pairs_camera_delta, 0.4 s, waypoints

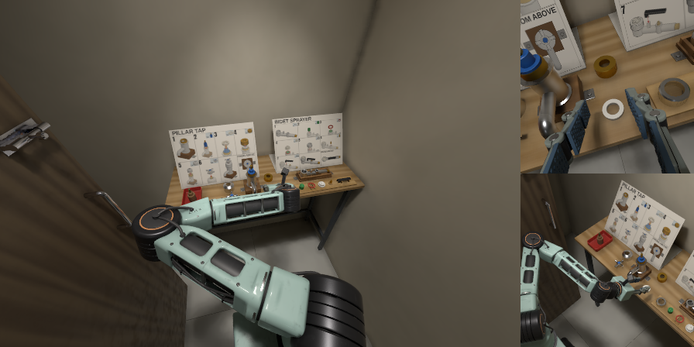R 60 62 818, -11 -6 99, 99 -9 11, 53. Base. Camera 672, 0 -75 -67

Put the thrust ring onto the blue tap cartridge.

position x=+1 y=+15 z=+21 rotation rx=+0.9 ry=-0.3 rz=-0.2 | base forward=+0 left=+0 turn_left=+0.0
